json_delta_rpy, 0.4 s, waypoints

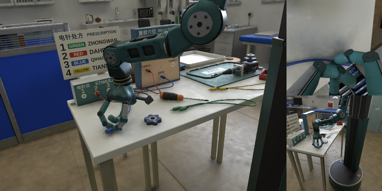R 396 -61 -1, 23 48 -85, 38 76 53, 16, tips 0 29 107, 8 5 137, -8 5 137. Base. Camera 231 481 348, 11 -92 -39, -99 -8 -7

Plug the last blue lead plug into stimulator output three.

{"arm": {"position": {"x": 0.3, "y": -25.2, "z": 39.1}, "rotation": {"roll": -0.2, "pitch": -0.1, "yaw": -15.5}, "grip": 0.01, "thumb": {"thumb_x": 0.0, "thumb_y": 0.0, "thumb_z": -0.4}, "index": {"index_x": -10.4, "index_y": -5.7, "index_z": -7.5}, "middle": {"middle_x": 10.2, "middle_y": -5.5, "middle_z": -6.5}}}
